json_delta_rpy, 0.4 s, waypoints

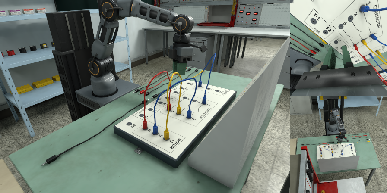R 527 67 160, 1 -12 -99, 88 -47 6, 22. Base. Camera 906 -589 431, -59 66 -46, 76 64 -5

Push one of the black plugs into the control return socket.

{"arm": {"position": {"x": -68.8, "y": 24.3, "z": -34.3}, "rotation": {"roll": -21.6, "pitch": 8.7, "yaw": 8.4}}}
